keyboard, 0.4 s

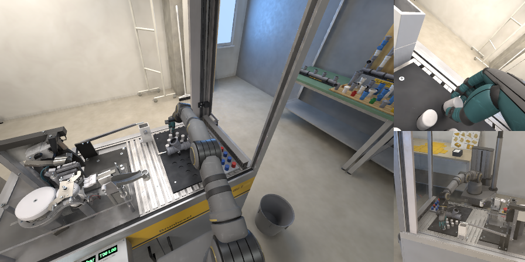R -145 590 707, -14 99 -7, -43 0 90, 15, tips 13 25 104, 18 52 105, 3 53 105. Base. Camera 619, 0 65 76, 100 0 0

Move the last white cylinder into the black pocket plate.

> a1 f2 s1 x14
